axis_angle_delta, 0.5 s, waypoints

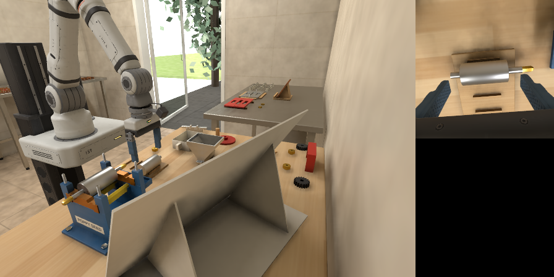R 483 -54 928, 0 0 -100, -3 -100 0, 102. Base. Camera 935 -554 1245, -39 83 -39, 91 41 -2

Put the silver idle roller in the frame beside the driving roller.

position: 0.2 0.1 -3.1; rotation: 0.15 0.99 0.03 0.5
